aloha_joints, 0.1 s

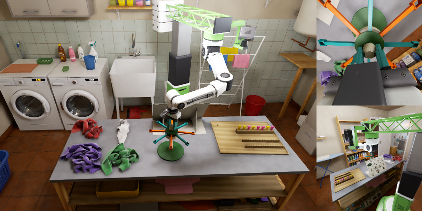R joints 19 81 97 75 -84 -81 149, 610 -475 228, 0 0 -100, 90 44 0, 33. Torso joints 587. Base. Camera 1477 -1005 1074, -74 37 -56, 44 90 0
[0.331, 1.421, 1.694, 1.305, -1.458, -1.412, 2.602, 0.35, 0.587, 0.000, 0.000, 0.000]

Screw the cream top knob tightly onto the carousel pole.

[0.333, 1.432, 1.711, 1.303, -1.474, -1.399, 2.856, 0.51, 0.587, 0.000, 0.000, 0.000]
